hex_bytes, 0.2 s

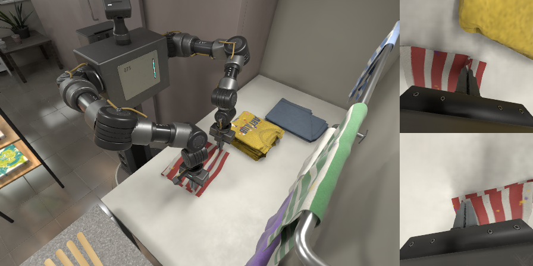R 5 787 457, 0 100 1, -84 0 55, 2. L 130 787 673, 0 100 0, 84 0 -55, 2. Base. Camera 1649, 3 72 70, 100 -4 0

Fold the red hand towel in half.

8077CA86F800800800FFF7FE83585F800800800FFF800800800
